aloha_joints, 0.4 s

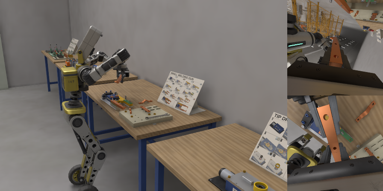R joints 126 19 -103 106 -58 81 19, 353 -21 1092, 0 0 -100, 87 -48 0, 26. L joints 104 37 -125 92 19 71 63, 378 24 1088, -48 -88 -2, 88 -48 0, 26. Torso joints 417. Base. Camera -375 -2223 1664, 38 88 -30, 92 -39 0
[1.807, 0.651, -2.176, 1.609, 0.333, 1.246, 1.093, 0.24, 2.191, 0.330, -1.803, 1.844, -1.009, 1.418, 0.335, 0.24, 0.417, 0.000, 0.000, 0.000]

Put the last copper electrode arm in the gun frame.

[1.798, 0.652, -2.171, 1.607, 0.343, 1.253, 1.087, 0.57, 2.191, 0.329, -1.803, 1.846, -1.008, 1.417, 0.336, 0.00, 0.417, 0.000, 0.000, 0.000]
